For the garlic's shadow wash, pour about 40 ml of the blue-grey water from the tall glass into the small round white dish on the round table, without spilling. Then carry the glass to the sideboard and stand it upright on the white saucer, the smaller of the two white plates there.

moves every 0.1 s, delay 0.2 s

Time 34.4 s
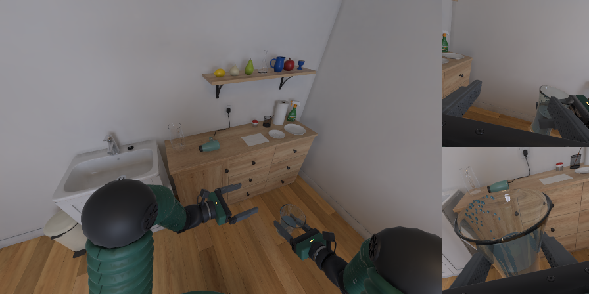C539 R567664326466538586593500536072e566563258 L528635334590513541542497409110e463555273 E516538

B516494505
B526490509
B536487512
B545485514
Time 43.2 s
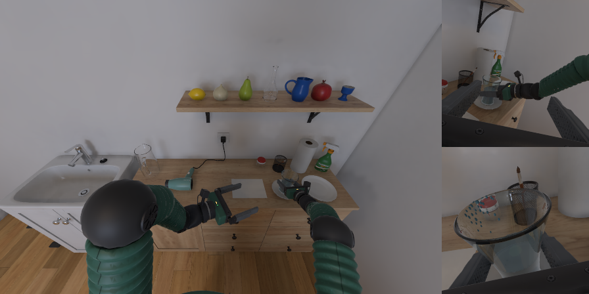C539 R599689400491538592599500510072e573610288 L528635335590512541542498409110e463555274 E516538

hold
hold
hold
hold
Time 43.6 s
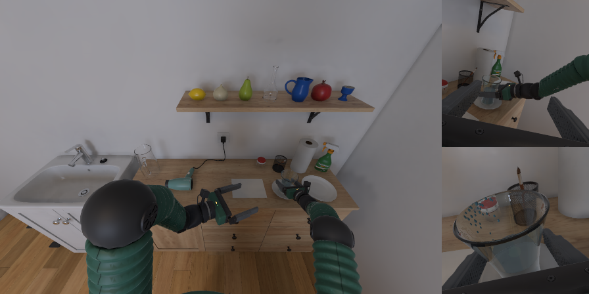C539 R599689400491538592599500510096e573610289 L528635335590512541542498409110e463555274 E516538

R500498499
R500497497
R500496492
R501496486
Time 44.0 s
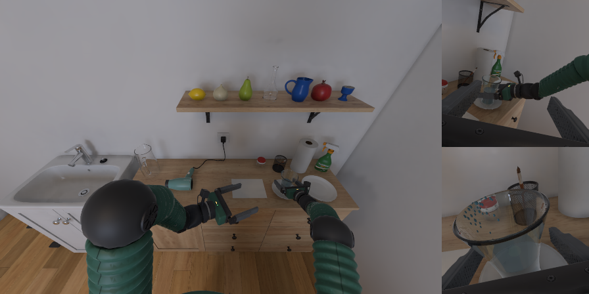C539 R599689400490538592599500510110e573610289 L528635335590512541542498409110e463555274 E516538

R502495478
R503492471
R503489464
R504486459
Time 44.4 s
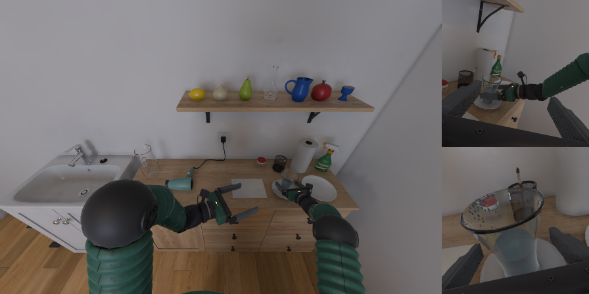C539 R599688394491538592599500510110e573605287 L528635335590512541542498409110e463555274 E516538

R504483458e500474489
R503482461
R502483468
R502485475
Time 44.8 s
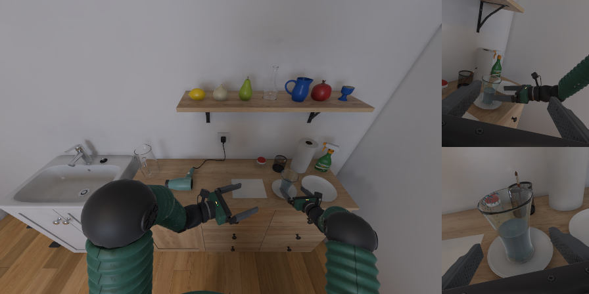C539 R601683378491538592600500510110e574594283 L528635335590512541542498409110e463555275 E516538

R501489482
R501493488
hold
hold
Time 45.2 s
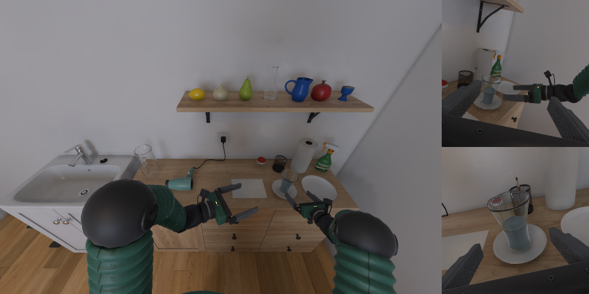C539 R602678368491538592600500510110e574586279 L528635335590512541542498409110e463555275 E516538

hold
hold
hold
hold
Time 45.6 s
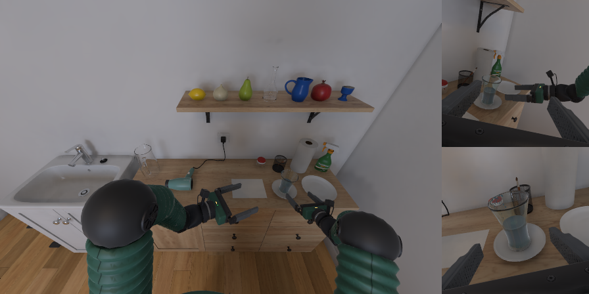C539 R602677366491538592599500510110e574585278 L528635335590512541542498409110e463555275 E516538

hold
hold
hold
hold
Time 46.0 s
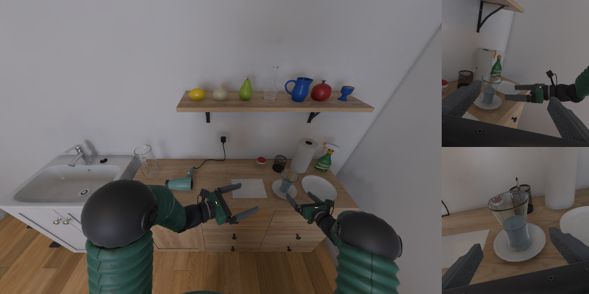C539 R602677366491538592599500510110e574585278 L528635335590512541542498409110e463555275 E516538

hold
hold
hold
hold
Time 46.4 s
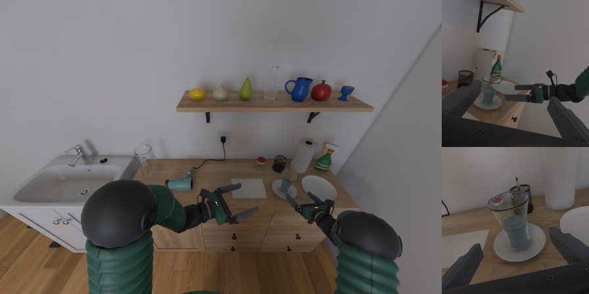C539 R602677366491538592599500510110e574585278 L528635335590512541542498409110e463555275 E516538

hold
hold
hold
hold
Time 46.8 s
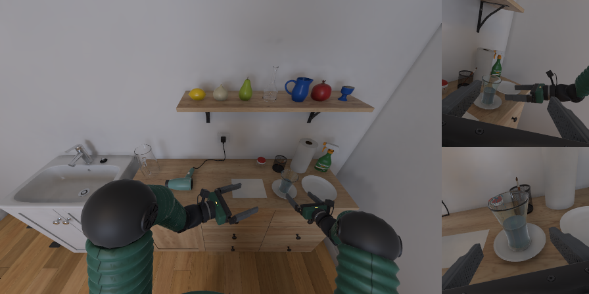C539 R602677366491538592599500510110e574585278 L528635335590512541542498409110e463555275 E516538

hold
hold
hold
hold
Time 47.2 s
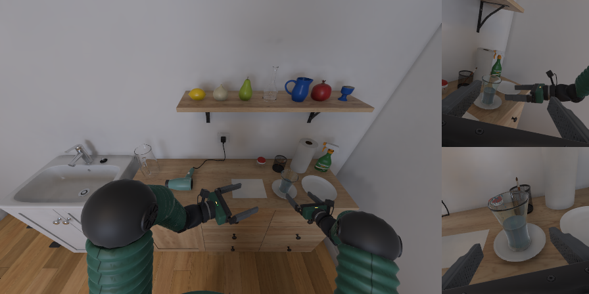C539 R602677366490538592599500510110e574585278 L528635335590512541542498409110e463555275 E516538

done
